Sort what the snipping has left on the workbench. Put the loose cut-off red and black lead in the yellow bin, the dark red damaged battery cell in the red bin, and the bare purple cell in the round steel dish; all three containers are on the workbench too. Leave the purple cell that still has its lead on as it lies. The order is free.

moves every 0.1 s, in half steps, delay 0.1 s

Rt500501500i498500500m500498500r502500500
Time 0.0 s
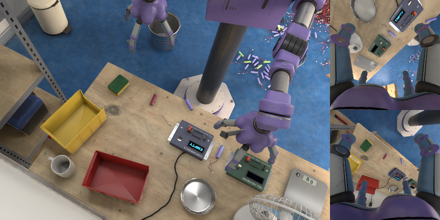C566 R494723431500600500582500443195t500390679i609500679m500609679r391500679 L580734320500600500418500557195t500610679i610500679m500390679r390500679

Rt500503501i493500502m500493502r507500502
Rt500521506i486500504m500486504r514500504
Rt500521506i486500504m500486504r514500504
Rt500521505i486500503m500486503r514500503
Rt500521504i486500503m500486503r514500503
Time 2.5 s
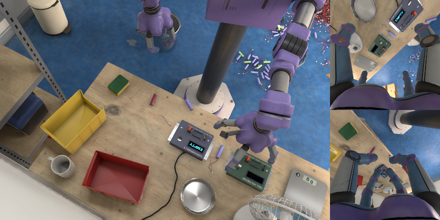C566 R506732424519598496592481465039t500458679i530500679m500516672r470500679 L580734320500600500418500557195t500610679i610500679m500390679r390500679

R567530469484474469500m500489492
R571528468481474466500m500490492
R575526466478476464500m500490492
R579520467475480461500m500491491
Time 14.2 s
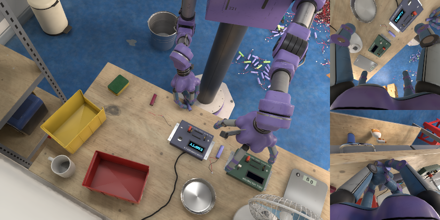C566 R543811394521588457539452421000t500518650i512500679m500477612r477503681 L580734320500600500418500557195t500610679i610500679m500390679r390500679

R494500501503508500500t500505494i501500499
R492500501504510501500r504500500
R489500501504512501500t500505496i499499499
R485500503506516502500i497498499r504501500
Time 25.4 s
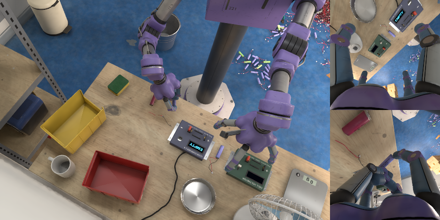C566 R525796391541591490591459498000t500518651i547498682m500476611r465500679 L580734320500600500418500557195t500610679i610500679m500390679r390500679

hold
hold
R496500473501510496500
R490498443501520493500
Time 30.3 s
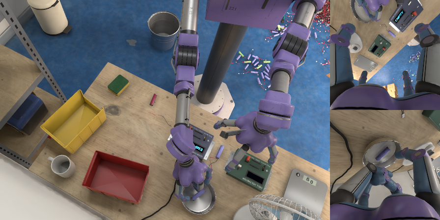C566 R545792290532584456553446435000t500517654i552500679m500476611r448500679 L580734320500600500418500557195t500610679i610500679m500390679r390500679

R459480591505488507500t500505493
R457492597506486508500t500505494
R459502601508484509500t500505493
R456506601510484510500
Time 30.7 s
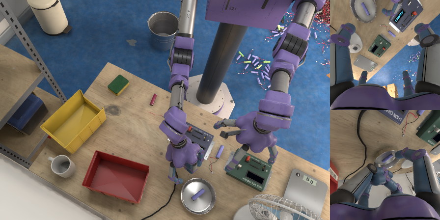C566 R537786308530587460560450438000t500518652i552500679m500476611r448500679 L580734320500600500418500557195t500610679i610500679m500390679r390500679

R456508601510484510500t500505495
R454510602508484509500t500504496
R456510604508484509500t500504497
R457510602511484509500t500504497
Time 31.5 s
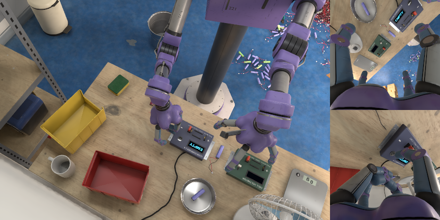C566 R518789351523593472579465449000t500518653i552500679m500476611r448500679 L580734320500600500418500557195t500610679i610500679m500390679r390500679

R454510602504486508500
R454510602504486508500t500504496
R457510602509484508500
R456510601515484510500t500504497
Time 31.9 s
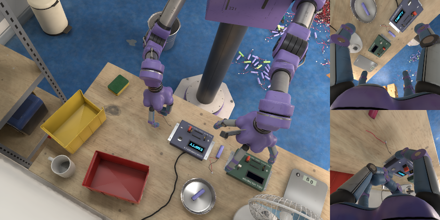C566 R509791372519595475586472457000t500518653i552500679m500476610r448500679 L580734320500600500418500557195t500610679i610500679m500390679r390500679

R459508591516486508500
R465506577512488507500
R472506560507490504500
R479504545506492502500
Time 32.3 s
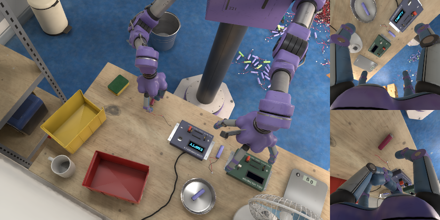C566 R501792391514598484591481463000t500516656i552500679m500475610r448500679 L580734320500600500418500557195t500610679i610500679m500390679r390500679

R485504531
R489502522502498501500
R494502513502498501500
hold
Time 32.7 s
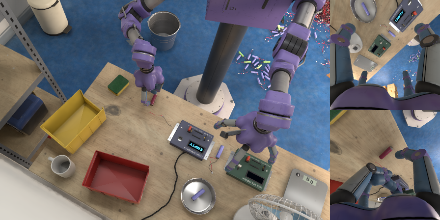C566 R498793399512598486593484466000t500516656i552500679m500475610r448500679 L580734320500600500418500557195t500610679i610500679m500390679r390500679

R500500500
hold
hold
R503514500
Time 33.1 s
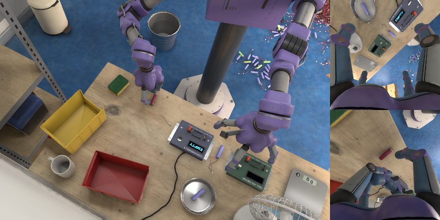C566 R498793399512598487593484467000t500516656i552500679m500475610r448500679 L580734320500600500418500557195t500610679i610500679m500390679r390500679

R504530501504498501500
R506546499506498502500
R507550498507498504500
R507550498507498504500
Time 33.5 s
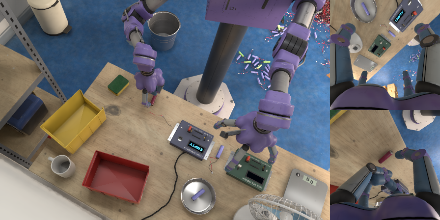C566 R499800399512599490593486468000t500516656i552500679m500475610r448500679 L580734320500600500418500557195t500610679i610500679m500390679r390500679

R507542498506498502500
R504532498506500502500
R503524500506500502500
R501518498
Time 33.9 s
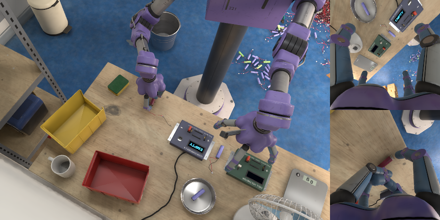C566 R500808399511599495594488468000t500516656i552500679m500475610r448500679 L580734320500600500418500557195t500610679i610500679m500390679r390500679

R501514498502500501500
R500508500
hold
hold
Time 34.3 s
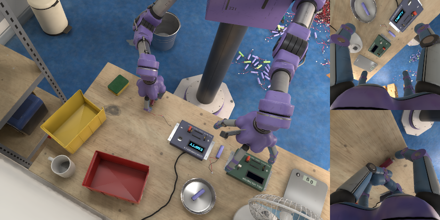C566 R500810399510599496594489468000t500516656i552500679m500475610r448500679 L580734320500600500418500557195t500610679i610500679m500390679r390500679

hold
Ri494500501r505500501
hold
Ri493500501r506500501
Ri493501500r507500500
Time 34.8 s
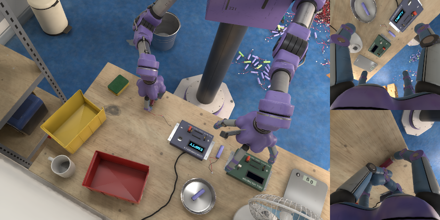C566 R500810399510599496594489468000t500516656i548500680m500475610r451500680 L580734320500600500418500557195t500610679i610500679m500390679r390500679

Ri492501500r508500500
Ri492501499r508500499
Rt500505493i491501499r509500499
Ri490500498r509500499
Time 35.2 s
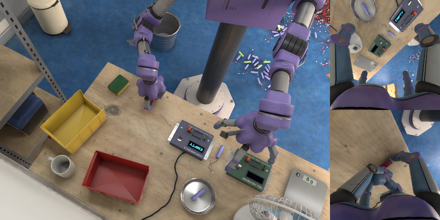C566 R500810399510599496594489468000t500517654i541501680m500476611r459500680 L580734320500600500418500557195t500610679i610500679m500390679r390500679

Rt500505494i489500497r510500498
Rt500505494i487499495r512500496
Rt500505495r513500496
Ri487498496
Rt500504496i487498495
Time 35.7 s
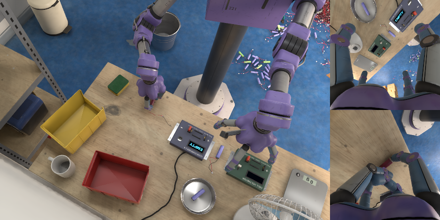C566 R500810399510599496594489468000t500518652i539500681m500476610r460500681 L580734320500600500418500557195t500610679i610500679m500390679r390500679

R500494497t500504496
R498484496498500499500
R498468490494500498500
R495454488491500498500
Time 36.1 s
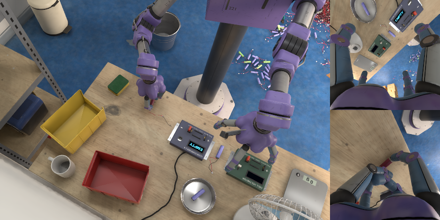C566 R500808398510599495594489468000t500518653i539498680m500476611r459500681 L580734320500600500418500557195t500610679i610500679m500390679r390500679

R493446484491502498500
R492442481490502497500
R494452485491500498500
hold
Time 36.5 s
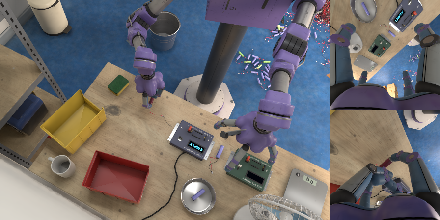C566 R498797395512599488593485468000t500518653i539498680m500476610r459500681 L580734320500600500418500557195t500610679i610500679m500390679r390500679

R500494497
hold
R500500500
R500500497
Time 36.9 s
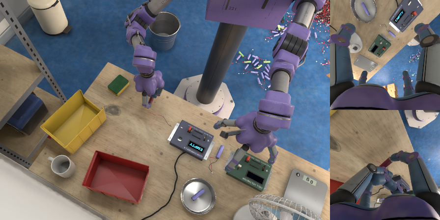C566 R498795394512598487594485468000t500518653i539498680m500476611r459500681 L580734320500600500418500557195t500610679i610500679m500390679r390500679

R492492478496494505500
R484484453492486506500
R478476433485480511500
R472472420480478515500
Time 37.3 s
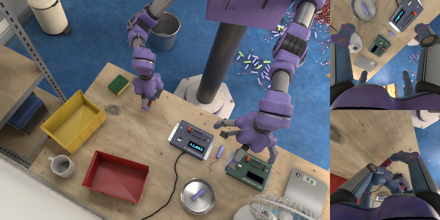C566 R496793388510598484596486475000t500518653i539498680m500476611r459500681 L580734320500600500418500557195t500610679i610500679m500390679r390500679

R472466412480476518500
R468464406485474519500
R466464402492472519500
R466464402496472520500
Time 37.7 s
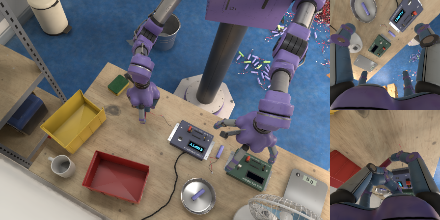C566 R489786369503597475600495494000t500517653i539498680m500476611r459500681 L580734320500600500418500557195t500610679i610500679m500390679r390500679

R468464401499472520500
R469464402498472519500
R468464404493472521500
R468462404489472520500
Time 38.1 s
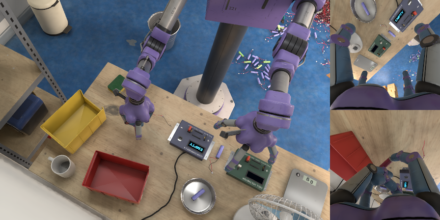C566 R482779349497597475599506515000t500518653i539498680m500476611r459500681 L580734320500600500418500557195t500610679i610500679m500390679r390500679

R466462402488472518500
R465464404488474518500
R465466404486472520500
R466468402486472520500
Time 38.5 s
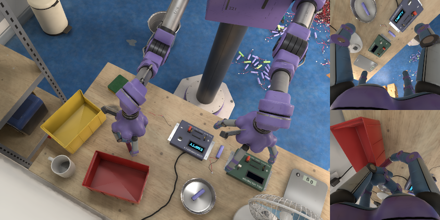C566 R475772328492595468592519534000t500517653i539498680m500476610r459500681 L580734320500600500418500557195t500610679i610500679m500390679r390500679

R465482401486472520500
R465502401486474517500
R466532410487478515500
R471558422489482514500
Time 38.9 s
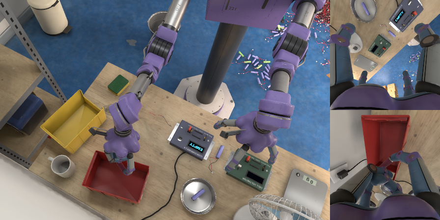C566 R468770308490591460581531549000t500518653i539498680m500476611r459500681 L580734320500600500418500557195t500610679i610500679m500390679r390500679

R480578442491488511500
R486582460
R491574477
R494558485
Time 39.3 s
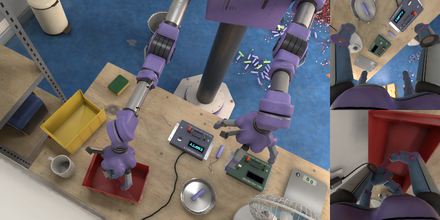C566 R465786297489589457576536554000t500518653i539498680m500476610r459500681 L580734320500600500418500557195t500610679i610500679m500390679r390500679

R495544491496500502500
R495530493
R498518496499500502500
hold
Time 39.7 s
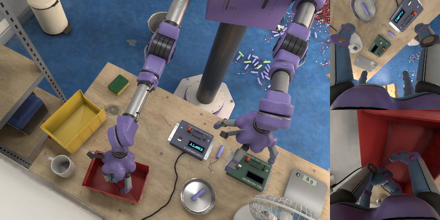C566 R464794295488589455576537554000t500518653i539498680m500476611r459500681 L580734320500600500418500557195t500610679i610500679m500390679r390500679

hold
hold
Rt500505494i507500500r493500500
Rt500505495i505500499r494500499
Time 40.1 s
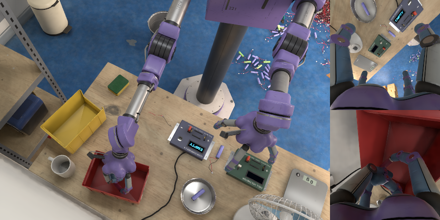C566 R464794295488589455575538554000t500518653i539498680m500476610r459500681 L580734320500600500418500557195t500610679i610500679m500390679r390500679

Ri505500499
Rt500504496i506501499r493500499
Ri507501500r493500499
Rt500505493i508502500
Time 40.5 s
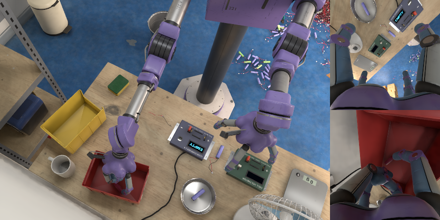C566 R464794295488589455575538554000t500518653i546498679m500476611r452500680 L580734320500600500418500557195t500610679i610500679m500390679r390500679

Ri505501500
hold
hold
R500484503
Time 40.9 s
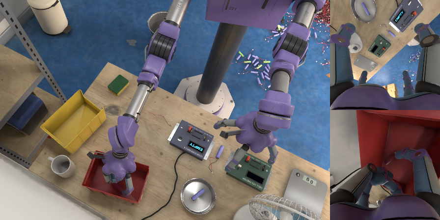C566 R464794295488589455575538554000t500518651i552499679m500476610r448500679 L580734320500600500418500557195t500610679i610500679m500390679r390500679

R502468507t500505496
R507452516t500504497
R512444526t500504497
R518434538t500504497
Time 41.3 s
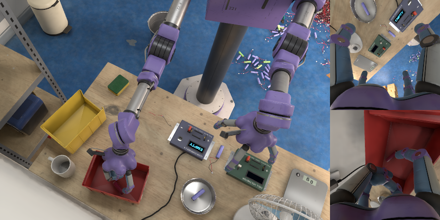C566 R465787297487588455575538554000t500517653i552499679m500475610r448500679 L580734320500600500418500557195t500610679i610500679m500390679r390500679

R521428546t500505496
R525432552t500505493
R525438549
R521450541
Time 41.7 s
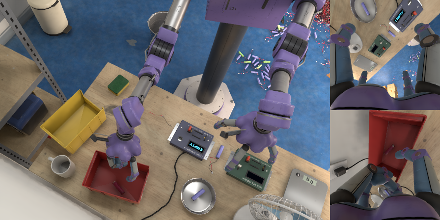C566 R470773307487588454575539553000t500518652i552499679m500476610r448500679 L580734320500600500418500557195t500610679i610500679m500390679r390500679

R516462531
R509480518t500505496
R503492505t500505497
Rt500504497
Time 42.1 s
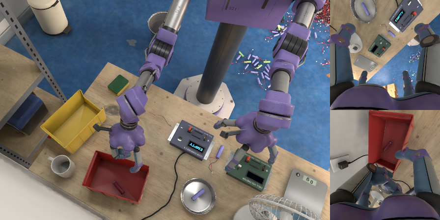C566 R473766313487588455575538553000t500518653i552499679m500475610r448500679 L580734320500600500418500557195t500610679i610500679m500390679r390500679

Rt500505496
Rt500505494
Rt500500499i505501501m500500510r495500501
Rt500474519i520501503m500519542r480500503
Rt500429534i560500498m500572572r439500497
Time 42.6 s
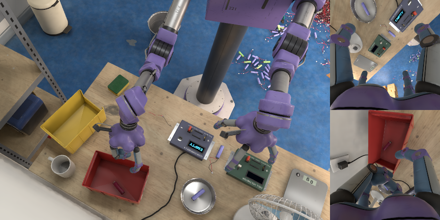C566 R473766312488589455575538554000t500517653i553500679m500476611r447500679 L580734320500600500418500557195t500610679i610500679m500390679r390500679

Rt500401526i577500485m500612565r424500485
Rt500412507i562500480m500605532r438500480
Rt500442493r463500480
Rt500471493i515500489m500537493r483500488
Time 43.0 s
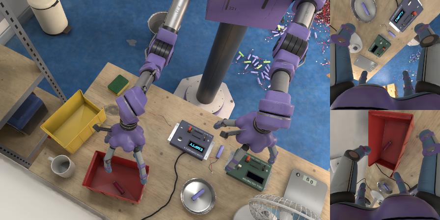C566 R473766312488589455575538554134t500419686i628500671m500572686r372500671 L580734320500600500418500557195t500610679i610500679m500390679r390500679

Rt500488496i509500493r491500493
Ri507500495
R502500501t500503500i505500496m500500499
R508506512502496501500t500519500m500489500
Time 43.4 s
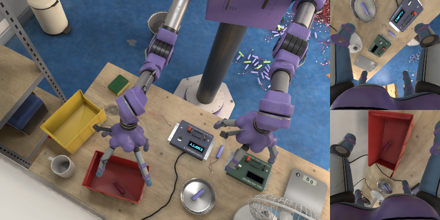C566 R473766312488589455575538554195t500391679i644500659m500608679r354500658 L580734320500600500418500557195t500610679i610500679m500390679r390500679

R515512526503492503500t500516500
R526522544503486503500t500509499m500490499
R533530561505480504500t500502499m500490499
R540538574508476506500t500503499m500490499
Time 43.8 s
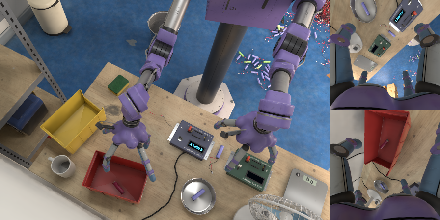C566 R476768317489589455572538558169t500407679i646500657m500596679r354500658 L580734320500600500418500557195t500610679i610500679m500390679r390500679

R546540582508472506500t500505500m500489500
R550544588509472508500t500507500m500488500
R548544589511472506500t500508500m500487500
R550544588511470506500t500508500m500488500
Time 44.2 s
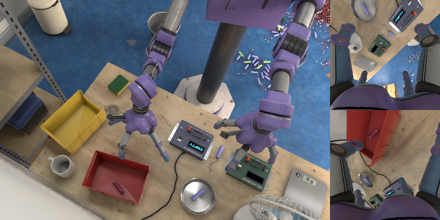C566 R485776334491590457557540572151t500412679i646500657m500583679r354500658 L580734320500600500418500557195t500610679i610500679m500390679r390500679

R550544588511470506500t500507500m500488500
R550544588512470505500t500507500m500488500
R550544588512472505500t500508500m500488500
R550544588511472506500t500508500m500488500
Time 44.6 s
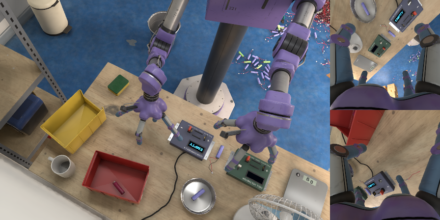C566 R496785352495592461539538584126t500422679i646500657m500568679r354500658 L580734320500600500418500557195t500610679i610500679m500390679r390500679

R548542586511472506500t500511500m500488500
R543538574509474505500t500512500m500488500
R534532562507478504500t500512500m500488499
R529526547506484502500t500512500m500488494
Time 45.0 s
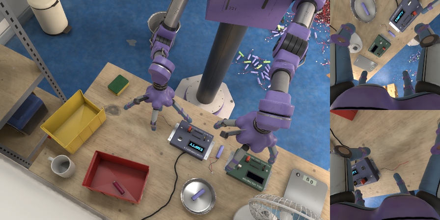C566 R506793370497594465520535591098t500435679i646500657m500553679r354500658 L580734320500600500418500557195t500610679i610500679m500390679r390500679

R520518535507488501500t500512500m500488490
R515514523506492499500t500512499m500487486
R509510518504494501500t500512494m500488490
R507506511t500512489m500489494
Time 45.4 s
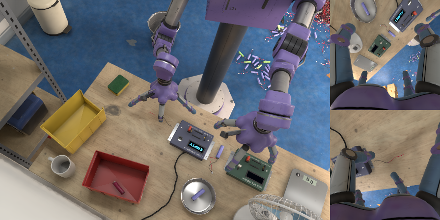C566 R510797378498595468511532594067t500451679i646500657m500537669r354500658 L580734320500600500418500557195t500610679i610500679m500390679r390500679

R502502504t500511488m500490498
Rt500512490m500494499
Rt500510495m500495500
Rm500496500
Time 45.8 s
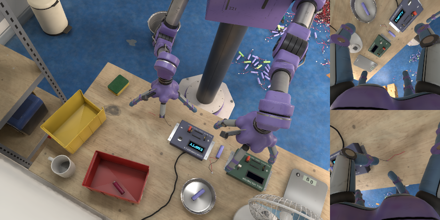C566 R511798379499595468509532594039t500466665i646500657m500525663r354500658 L580734320500600500418500557195t500610679i610500679m500390679r390500679

Rt500504499
Rt500504500
Rt500504500
Rt500501499i500500501m500499499
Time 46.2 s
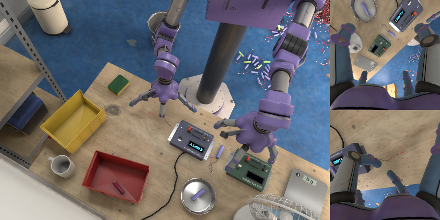C566 R511798379499595469509531594027t500474663i646500657m500521663r354500658 L580734320500600500418500557195t500610679i610500679m500390679r390500679

R501508498503500500500t500503498i497500503m500495497r502500501
R503524497507502498500t500502499i499500501m500498499r501500500
R504538495511504499500t500504499i498500502m500496498r502500501
R505550494516504500500t500505498i496500503m500494497r506500505
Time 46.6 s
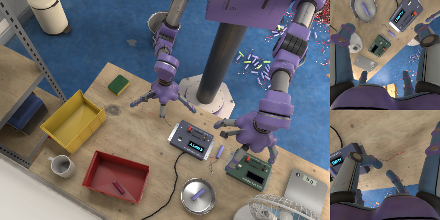C566 R511800379499596471510529595021t500478662i643500660m500518661r356500659 L580734320500600500418500557195t500610679i610500679m500390679r390500679

R505550491516502500500i493500506r508500506
R502546491514502499500t500499502i504500497m500505503r497500498
R499536494511500499500m500507504
R500528497507500501500
